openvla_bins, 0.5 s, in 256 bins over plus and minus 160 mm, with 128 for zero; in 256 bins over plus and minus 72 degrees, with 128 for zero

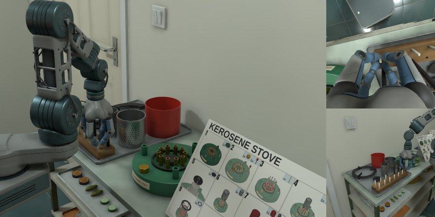R -229 110 1446, -1 92 39, 35 -36 87, 16, tips 0 -17 158, 18 0 158, 0 17 158, -17 0 158. Camera 752, 2 -92 -40

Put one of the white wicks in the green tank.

128 128 128 128 128 128 9 128 133 128 124 128 128 128 124 128 132 128 128
